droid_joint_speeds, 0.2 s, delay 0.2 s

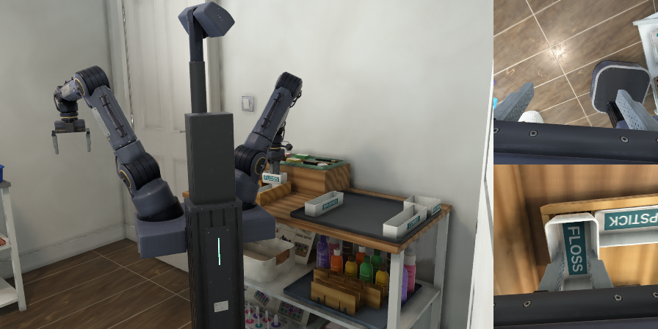R joints 57 18 29 108 -34 52 138, 360 -429 91, 0 0 -100, -55 84 0, 30. L joints 19 9 -3 82 -18 82 -20, 400 436 275, 0 0 -100, 0 -100 0, 110. Torso joints 484. Base. Camera -1397 293 552, 93 -31 -21, -32 -95 -2

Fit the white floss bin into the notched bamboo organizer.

[-0.02, 0.09, -0.05, 0.02, -0.08, -0.09, 0.05, 0.66, 0.00, 0.00, 0.00, 0.00, 0.00, 0.00, 0.00, 0.00, 0.000, 0.000, 0.000, 0.00]
